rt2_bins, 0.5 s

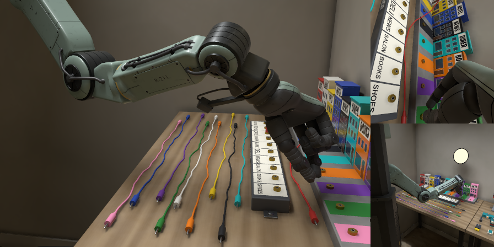R 474 -637 82, 11 -50 -86, 98 22 0, 0, tips 19 45 148, 22 68 150, 8 53 90, -13 48 80. Base. Camera 12 -1022 330, 46 84 -28, 88 -48 -1

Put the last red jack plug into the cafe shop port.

0 117 110 108 132 127 132 255 128 128 128 128 128 128 128 128 128 128 128 128 128 128 128
